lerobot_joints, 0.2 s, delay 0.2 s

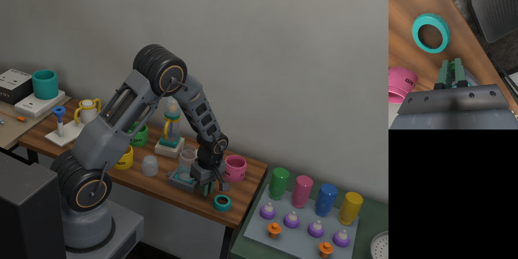R joints 24 35 115 0 30 -89, 431 -167 33, 0 0 -100, -90 44 0, 11. Torso joints 496. Base. Camera -538 -544 980, 75 34 -58, 47 -88 9
{"j1.pos": 24.3, "j2.pos": 35.1, "j3.pos": 115.3, "j4.pos": 0.3, "j5.pos": 29.7, "j6.pos": -88.7, "grip.pos": 12, "t1.pos": 496.3, "forward.pos": 0.0, "left.pos": 0.0, "turn_left.pos": 0.0}

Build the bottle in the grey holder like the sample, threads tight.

{"j1.pos": 23.7, "j2.pos": 24.5, "j3.pos": 115.9, "j4.pos": 0.2, "j5.pos": 39.7, "j6.pos": -84.8, "grip.pos": 8, "t1.pos": 496.3, "forward.pos": 0.1, "left.pos": 0.0, "turn_left.pos": 0.0}
